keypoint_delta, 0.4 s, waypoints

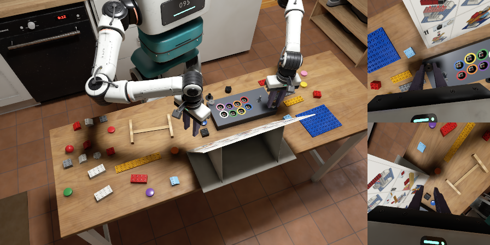R 23 892 564, 0 100 0, -72 0 70, 34. L 393 980 752, 0 100 0, -99 0 -12, 27. Base. Camera 1046, -1 83 55, 100 1 0

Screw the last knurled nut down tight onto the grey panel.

R500500500 L499501501485501495514501505 B500500500
